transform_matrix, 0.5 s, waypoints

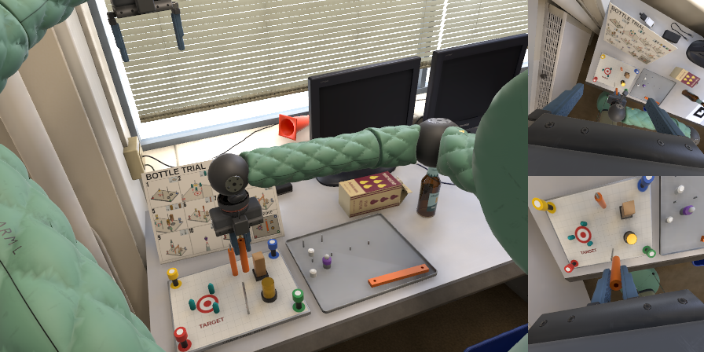R 689 54 978, 0 0 -100, -14 -99 0, 17. L 897 106 1414, 0 0 -100, 0 -100 0, 110. Base. Camera 67 251 1585, 77 -34 -54, -46 -88 -10
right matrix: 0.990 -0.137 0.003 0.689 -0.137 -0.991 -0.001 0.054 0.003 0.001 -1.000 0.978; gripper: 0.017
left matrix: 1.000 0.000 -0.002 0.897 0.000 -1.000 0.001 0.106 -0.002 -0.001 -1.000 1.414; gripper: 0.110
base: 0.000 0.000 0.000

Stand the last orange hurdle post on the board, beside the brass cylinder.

right matrix: 0.990 -0.138 0.003 0.682 -0.138 -0.990 0.001 0.071 0.003 -0.002 -1.000 0.955; gripper: 0.007
left matrix: 1.000 0.000 -0.002 0.898 0.000 -1.000 0.002 0.106 -0.002 -0.002 -1.000 1.414
